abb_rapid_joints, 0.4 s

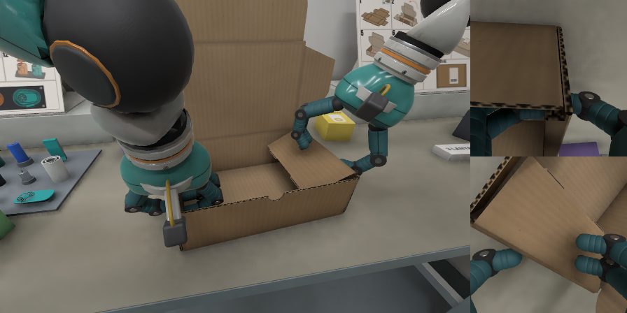R joints 106 60 -119 105 105 -29 -5, 479 -142 69, 15 35 -93, 48 79 37, 49, tips 0 -34 129, 12 33 131, -12 32 130. L joints 94 39 -102 117 56 -73 32, 408 80 23, 35 9 -93, -25 97 0, 4, tips 0 13 127, 12 -8 129, -12 -8 128. Torso joints 479. Base. Head 0 33. Camera 197 0 253, 84 0 -55, 0 -100 0
T_ROB_R: MoveAbsJ [106.4,59.6,-118.6,104.8,105.0,-29.2,-5.2], vmax, fine, tool0;
T_ROB_R: g_MoveTo 49.0;
T_ROB_R: Set_thumb [0.0,-33.7,129.2];
T_ROB_R: Set_index [11.5,32.5,131.0];
T_ROB_R: Set_middle [-11.5,32.3,130.5];
T_ROB_L: MoveAbsJ [93.6,39.5,-102.0,117.1,56.4,-72.8,32.0], vmax, fine, tool0;
T_ROB_L: g_MoveTo 4.5;
T_ROB_L: Set_thumb [0.0,13.2,127.2];
T_ROB_L: Set_index [11.5,-8.4,128.8];
T_ROB_L: Set_middle [-11.5,-8.4,128.5];
Set_torso [478.9];
Set_base [0.0,0.0,0.0];
Set_head [0.0,33.2];

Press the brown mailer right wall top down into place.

T_ROB_R: MoveAbsJ [101.6,61.0,-112.0,102.6,110.8,-35.1,-24.8], vmax, fine, tool0;
T_ROB_R: g_MoveTo 48.1;
T_ROB_R: Set_thumb [0.0,-33.3,129.2];
T_ROB_R: Set_index [11.5,31.9,130.3];
T_ROB_R: Set_middle [-11.5,31.9,130.3];
T_ROB_L: MoveAbsJ [93.4,39.2,-102.2,116.8,56.2,-72.7,32.1], vmax, fine, tool0;
T_ROB_L: g_MoveTo 0.0;
T_ROB_L: Set_thumb [0.0,0.0,119.3];
T_ROB_L: Set_index [11.5,0.9,123.3];
T_ROB_L: Set_middle [-11.5,1.9,122.7];
Set_base [-0.1,-0.1,0.0];
